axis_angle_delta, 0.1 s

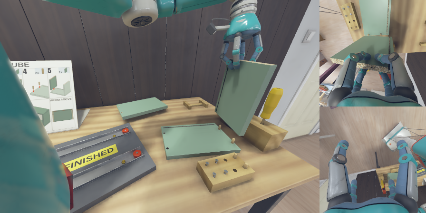R 306 -456 529, 0 0 -100, 0 100 0, 126, tips 0 -73 123, 72 0 123, 0 72 123, -72 0 123. L 562 152 257, -9 -21 -97, -5 98 -20, 21, tips 0 15 121, 15 0 121, 0 -19 122, -18 0 121. Base. Head 46 26. Camera 141 66 288, 63 65 -43, 72 -70 0

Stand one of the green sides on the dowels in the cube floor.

right position: 0.0 0.0 0.0; index: 0.0 0.0 0.0; ring: 0.0 0.0 0.0
left position: 0.1 -0.6 -0.2; rotation: -0.43 0.33 0.84 3.5; gripper: 0.5; thumb: -0.1 -1.7 -1.1; index: -2.5 -0.8 -1.8; middle: -0.4 3.5 -2.7; ring: 3.2 -0.7 -2.2
base: 0.0 0.0 0.0
head: -0.1 0.0
